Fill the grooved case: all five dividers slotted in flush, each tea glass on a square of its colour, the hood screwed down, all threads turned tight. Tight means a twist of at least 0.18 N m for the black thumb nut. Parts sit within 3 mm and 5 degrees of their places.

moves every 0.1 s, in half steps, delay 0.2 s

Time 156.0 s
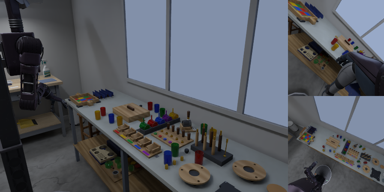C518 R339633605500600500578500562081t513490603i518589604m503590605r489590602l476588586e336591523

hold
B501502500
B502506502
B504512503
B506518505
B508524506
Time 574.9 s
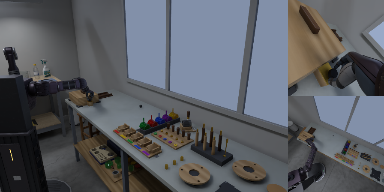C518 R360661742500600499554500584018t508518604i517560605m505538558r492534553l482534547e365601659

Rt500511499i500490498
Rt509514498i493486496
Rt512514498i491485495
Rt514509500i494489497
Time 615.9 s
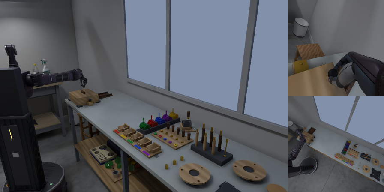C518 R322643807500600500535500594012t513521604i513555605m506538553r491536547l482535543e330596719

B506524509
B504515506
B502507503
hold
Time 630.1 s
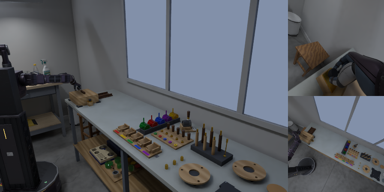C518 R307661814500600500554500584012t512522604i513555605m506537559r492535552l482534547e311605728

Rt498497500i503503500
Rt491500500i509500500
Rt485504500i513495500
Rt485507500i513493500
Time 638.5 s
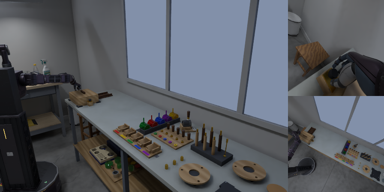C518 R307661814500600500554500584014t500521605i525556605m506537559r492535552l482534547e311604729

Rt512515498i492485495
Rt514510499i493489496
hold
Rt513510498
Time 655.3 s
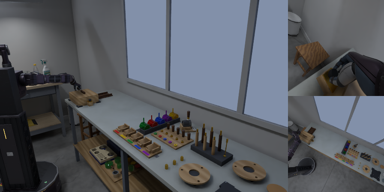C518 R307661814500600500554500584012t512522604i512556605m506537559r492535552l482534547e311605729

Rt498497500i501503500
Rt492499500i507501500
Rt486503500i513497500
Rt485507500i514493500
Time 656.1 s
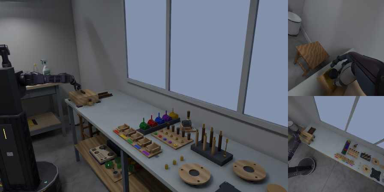C518 R307661814500600500554500584008t497524604i528553605m506537559r492535552l482534547e310605729

Rt513509499i493490496
hold
Rt513509498
Rt513511497i494489495
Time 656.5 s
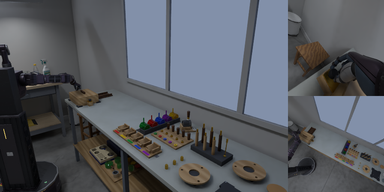C518 R307661814500600500554500584002t500529604i524549605m506537559r492535552l482534547e310605729

Rt513512495
Rt513513495i494487494
Rt512515494i495486494
Rt511516494
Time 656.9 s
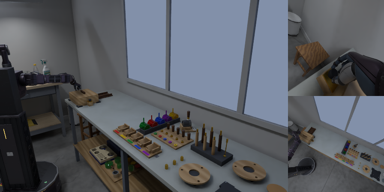C518 R307661814500600500554500584009t505524604i520553605m506537559r492535552l482534547e311605729

Ri499485495
Rt502499500i498502500
Rt501496500i499505500
Rt500496500
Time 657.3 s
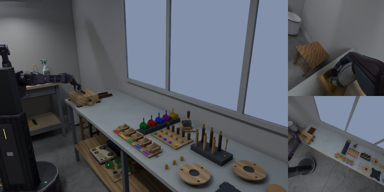C518 R307661814500600500554500584012t512522604i513555605m506537559r492535552l482534547e311605729

Rt495497500i505502500
Rt488501500i511498500
Rt484506500i514494500
Rt488509500i511492500
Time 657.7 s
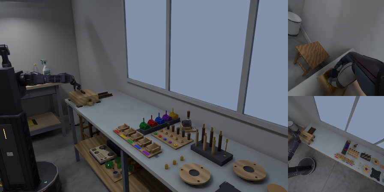C518 R307661814500600500554500584018t510518604i515560605m506537559r492535552l482534547e311605729

Rt497510500i503491499
Rt507513499i495488497
Rt512515498i491485495
Rt514510499i493489496
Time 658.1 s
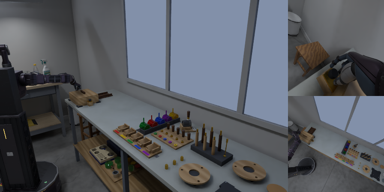C518 R307661814500600500554500584005t497526604i527550605m506537559r492535552l482534547e310605729

hold
Rt514510498i494489495
Rt514511497
Rt513513495i493488494
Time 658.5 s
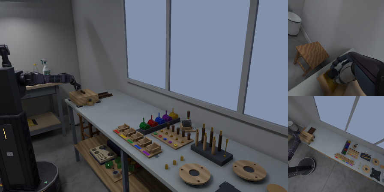C518 R307661814500600500554500584005t501526605i524550605m506537559r492535552l482534547e311605729

Rt513514495
Rt512515494i494487494
Rt511517494
Ri499485495
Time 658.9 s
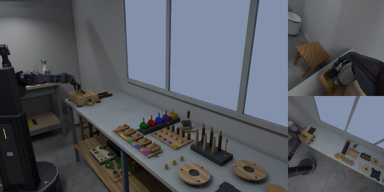C518 R307661814500600500553500584011t507522604i518554605m506537559r492535552l482534547e311605729

Rt502500499i499501500
Rt500497499i499504500
Rt500496500i499505500
Rt497497500i502503500
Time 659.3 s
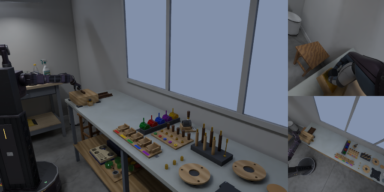C518 R307662814500600500554500584014t513521604i513557605m506537559r492535552l482534547e311605729

Rt490500500i508500500
Rt485504500i513495500
Rt485508500i513492500
Rt493509500i507492499
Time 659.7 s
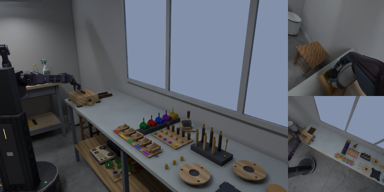C518 R307661814500600500554500584018t507518604i518560605m506537559r492535552l482534547e311605729

Rt503512500i498489498
Rt511515499i492486496
Rt513514497i492486495
Rt514509499i494489496
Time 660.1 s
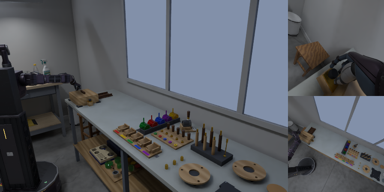C518 R307661814500600500554500584003t498527604i526550604m506537559r492535552l482534547e311605729

hold
Rt514510498i494489495
Rt514512496i493489494
Rt514513495
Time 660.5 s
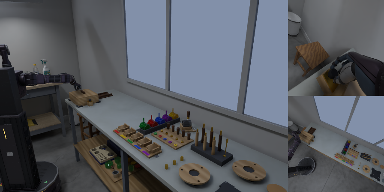C518 R307661814500600500554500584005t501526604i524550605m506537559r492535552l482534547e311605729

Rt513514495i494487495
Rt512516495
hold
Rt509517494
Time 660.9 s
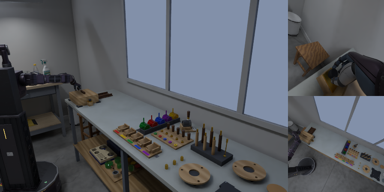C518 R307661814500600500554500584011t508522604i516555605m506537559r492535552l482534547e311605729

Rt503498500i498502500
Rt502495500i498505500
Rt499496500i499505500
Rt493498499i505502499
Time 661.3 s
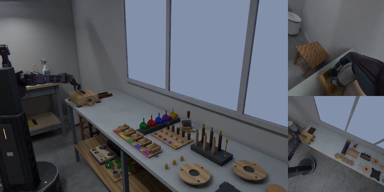C518 R307661814500600500554500584014t512520604i513557605m506537559r492535552l482534547e311605729

Rt487502499i512497499
Rt485507500i515493500
Rt490508500i510492500
Rt499511500i502490499
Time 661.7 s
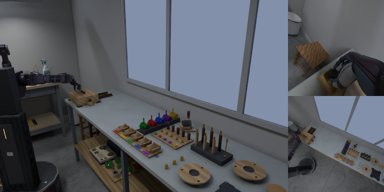C518 R307661814500600500554500584016t504519604i521558605m506537559r492535552l482534547e310605729

Rt508514499i494487497
Rt512515498i491485495
Rt514510499i493489496
Ri493490496
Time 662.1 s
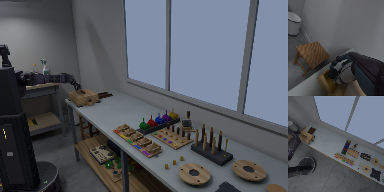C518 R307661814500600500554500584003t499528604i526549604m506537559r492535552l482534547e311605729

Rt514510498
Rt513512497i493489495
Rt513513495i494488494
Rt512515495i494487494
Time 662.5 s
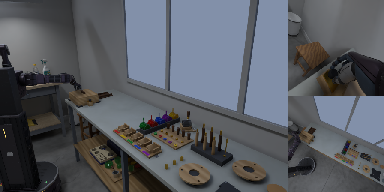C518 R307661814500600500554500584007t502524605i523551605m506537559r492535552l482534547e310605729

Rt511516494
Rt510517494i497485494
Ri499485495
Rt503499500i498502500
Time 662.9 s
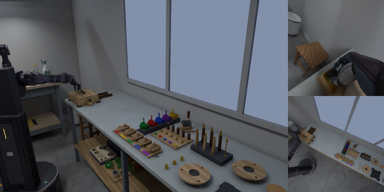C518 R307661814500600500553500584012t510522604i516555605m506537559r492535552l482534547e311605729

R498498498t501496500i499505500
Ri499505500
Rt496497500i503503500
Rt489501500i509499500
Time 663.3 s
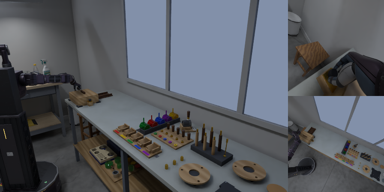C518 R307661814500600500554500584016t513519604i513558605m506537559r492535552l482534547e311605729

Rt484505500i514494500
Rt485508499i512492499
Rt494509499i505491499
Rt505512499i497488498
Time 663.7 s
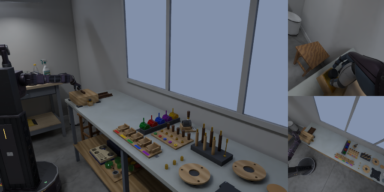C518 R307662814500600500554500584014t501520605i524557605m506537559r492535552l482534547e310605729

Rt512515499i492485496
Rt515510499i493489496
hold
Ri493490495
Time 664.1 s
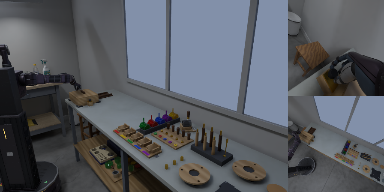C518 R307661814500600500554500584003t499528604i525549605m506537559r492535552l482534547e310605729

Rt513511497
Rt513512496i493488494
Rt513514495i494488494
Rt513515495
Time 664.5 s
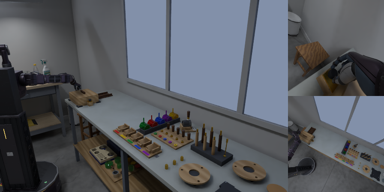C518 R307661814500600500554500584007t502525605i522551605m506537559r492535552l482534547e310605729

Rt512516495i496486495
hold
Rt504500499i497501500
Rt502497499i499503500
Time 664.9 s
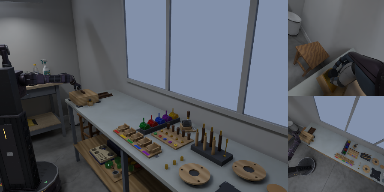C518 R307662814500600500554500584012t510522604i514555605m506537559r492535552l482534547e311605729

Rt501496500i499505500
Rt498497500i501503500
Rt492499500i507501500
Rt486503500i513496500
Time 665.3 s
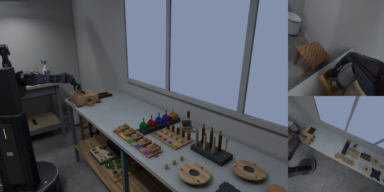C518 R307661814500600500554500584017t513519604i512559605m506537559r492535552l482534547e310605729

Rt485507500i514493500
Rt491509500i508492500
Rt501512499i500490498
Rt510515499i493486496
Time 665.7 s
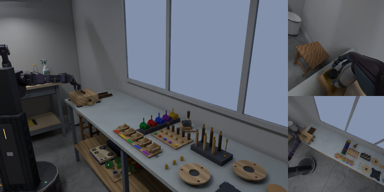C518 R307661814500600500554500584012t498521604i526555605m506537559r492535552l482534547e310605729

Rt513515498i492485495
Rt514509499i494489496
Ri494489496
Rt514510498i493489495
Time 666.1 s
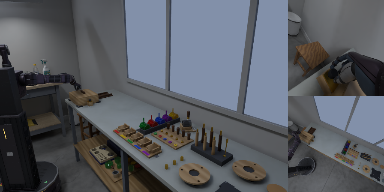C518 R307661814500600500554500584003t499528604i525549605m506537559r492535552l482534547e310605729

Rt514512496i493489494
Rt514513496i493488494
Rt514515495
Ri496486495
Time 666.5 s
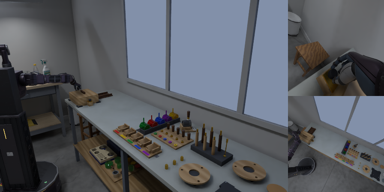C518 R307661814500600500554500584008t502524604i522552605m506537559r492535552l482534547e310605729

Rt511517494i498485495
hold
Rt503499499i498502500
Rt502496500i499505500
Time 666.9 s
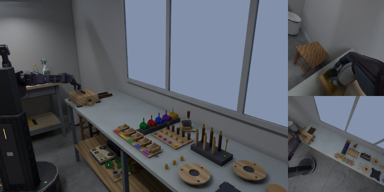C518 R307662814500600500554500584012t511522604i514555605m506537559r492535552l482534547e311605729

Rt500496500
Rt495498500i504502500
Rt488502500i511498500
Rt484506500i514494500
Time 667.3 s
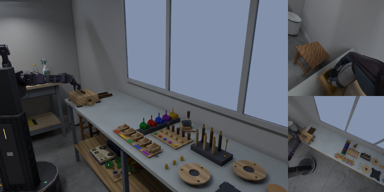C518 R307661814500600500553500584018t513518604i513560605m506537559r492535552l482534547e310605729

Rt488508499i511492499
Rt497510500i503491499
Rt507513499i496488497
Rt512515498i492485495
